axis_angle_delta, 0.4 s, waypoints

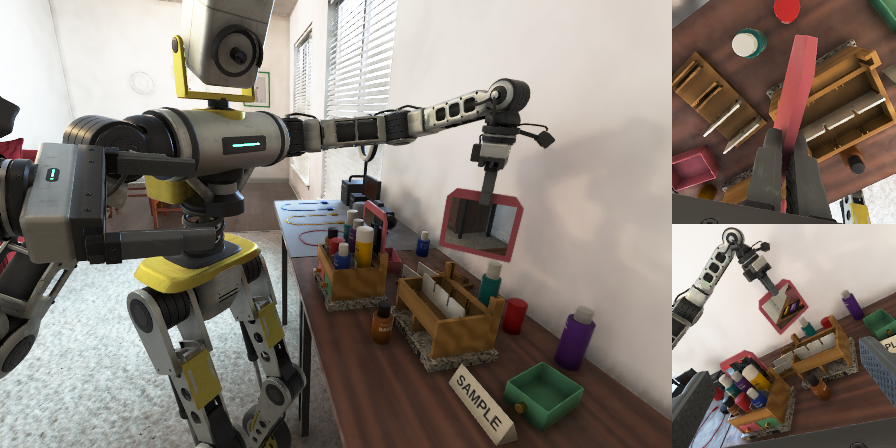R 308 -278 379, 47 88 -10, 79 -47 -39, 110. L 546 275 310, -1 0 -100, -1 -100 0, 6. Base. Camera 599 -487 473, -46 83 -33, 86 50 5

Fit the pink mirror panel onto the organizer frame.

right position: 0.0 0.0 0.0; rotation: 0.67 0.74 0.03 0.1
left position: 0.8 -4.0 -0.4; rotation: 0.00 0.00 -1.00 25.5; gripper: 0.0
base: 0.0 0.0 0.0
